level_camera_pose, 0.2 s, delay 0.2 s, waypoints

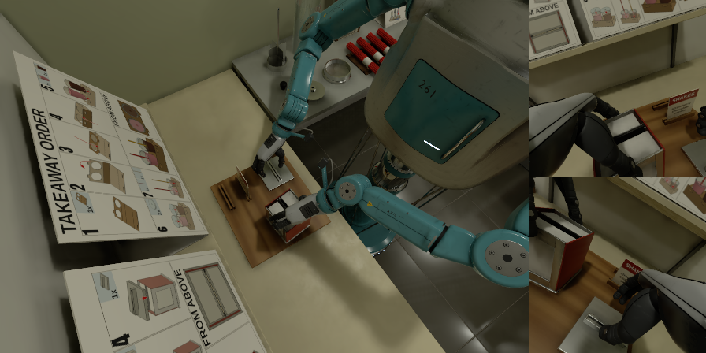R 4 809 429, 10 98 -19, -88 0 -47, 52, tips 15 13 125, 21 80 126, 4 80 125. L 49 743 260, -26 91 33, 79 0 62, 91, tips 12 8 124, 21 -99 126, 4 -99 126. Base. Camera 883, -2 90 44, 100 2 0
R501702357510598481412500453052t500500500i500500500m500500500 L512686315474591533579500562091t500500500i500500500m500500500 B500500500

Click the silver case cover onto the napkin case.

R501702357511597480412500453052t500499500i500499500 L518686319482591538590500544076t504466502i498518503m501513499
